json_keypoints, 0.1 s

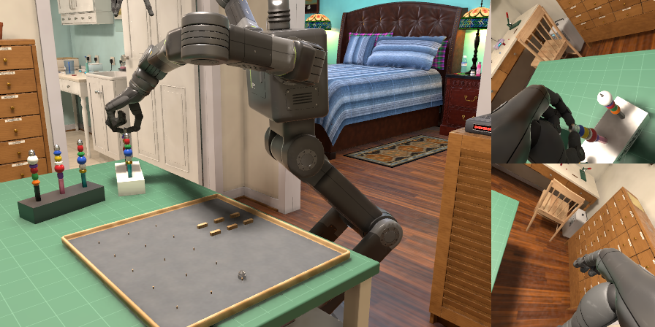R 417 -371 478, 0 0 -100, 100 0 0, 96, tips 15 -12 123, 21 106 124, 4 106 125, -13 107 122, -28 104 102. L 480 51 145, 0 0 -100, -94 34 0, 2, tips 18 -34 106, 18 -58 107, 7 -45 63, -10 -43 56, -22 -42 51. Base. Camera 479 1350 423, -24 -93 -28, -97 26 -1
{"right": {"points": [416.9, -371.4, 598.2, 359.2, -371.1, 478.1, 475.2, -371.0, 478.4], "thumb": [14.9, -12.0, 123.1], "index": [21.1, 105.6, 124.2], "middle": [3.9, 106.3, 125.3], "ring": [-12.5, 106.7, 121.6], "little": [-28.2, 104.4, 102.2]}, "left": {"points": [480.3, 50.5, 264.9, 469.4, 54.9, 144.9, 490.4, 47.3, 144.8], "thumb": [17.7, -34.2, 105.7], "index": [18.4, -57.9, 107.4], "middle": [6.7, -45.1, 62.6], "ring": [-10.1, -43.2, 55.7], "little": [-22.0, -41.9, 50.8]}, "base": [0.0, 0.0, 0.000]}

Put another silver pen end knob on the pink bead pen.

{"right": {"points": [416.9, -371.1, 598.2, 359.3, -370.9, 478.1, 475.3, -370.8, 478.4]}, "left": {"points": [480.4, 50.6, 264.1, 470.5, 54.6, 144.1, 489.3, 47.8, 144.0], "thumb": [17.8, -37.7, 103.6], "index": [19.2, -52.8, 104.7], "middle": [6.8, -44.3, 63.0], "ring": [-10.2, -43.4, 55.5], "little": [-21.4, -41.4, 51.1]}, "base": [-0.2, 0.2, 0.000]}
